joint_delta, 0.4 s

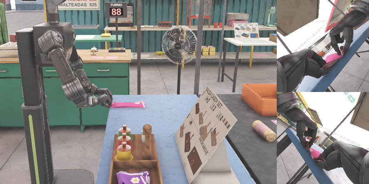R joints 36 42 -108 111 -68 -57 114, 358 -30 16, 55 37 -75, 62 41 67, 0, tips 13 28 105, 20 41 105, 6 41 106, -8 34 55, -17 33 50. L joints 3 41 -71 112 -74 -44 103, 359 48 16, 60 -29 -75, -68 31 -67, 0, tips 13 -31 105, 20 -44 106, 5 -42 106, -8 -34 55, -18 -33 50. Torso joints 820. Base. Camera 466 -1809 670, 4 95 -31, 100 -4 0

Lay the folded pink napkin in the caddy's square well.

R601553532639757553388499t500510498i499497499m499498499r500500498l500500498 L602544502648858454281500t500491499i500505499m500505499r499500500l500500499 B500500500
